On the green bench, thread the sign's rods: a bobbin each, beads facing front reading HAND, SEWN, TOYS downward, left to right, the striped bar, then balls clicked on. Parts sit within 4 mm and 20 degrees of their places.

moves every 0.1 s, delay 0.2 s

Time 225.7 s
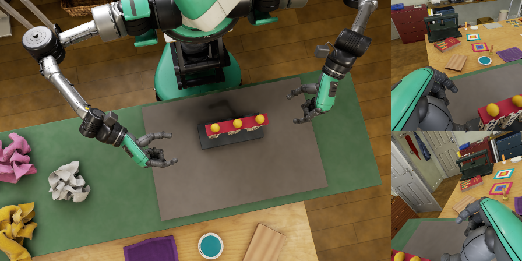C582 R480702264587546520523499403038t515510625i515583626m507543574r490540566l479539560e380705342 L571701293447584487480503598038t515490625i515417625m506457574r490460566l479461559e629702390

hold
hold
hold
hold
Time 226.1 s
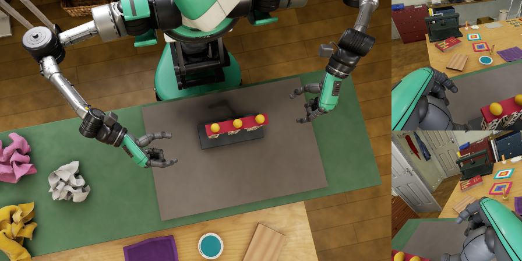C582 R480702264587546520523499403038t515510625i515583626m507543574r490540566l479539560e380705342 L572701293448584487480503598038t515490625i515417625m506457574r490460566l479461559e629702390

hold
hold
hold
hold
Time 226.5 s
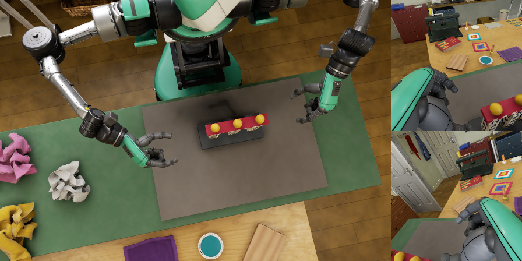C582 R480702264587546521523499403038t515510625i515583626m507543574r490540566l479539560e380705342 L572701293448584487480503598038t515490625i515417625m506457574r490460566l479461559e629702390

hold
hold
hold
hold
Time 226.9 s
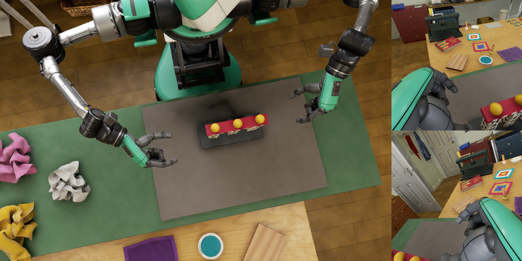C582 R480702264587546521523499403038t515510625i515583626m507543574r490540566l479539560e380705342 L572701293448584487480503598038t515490625i515417625m506457574r490460566l479461559e629702390

done
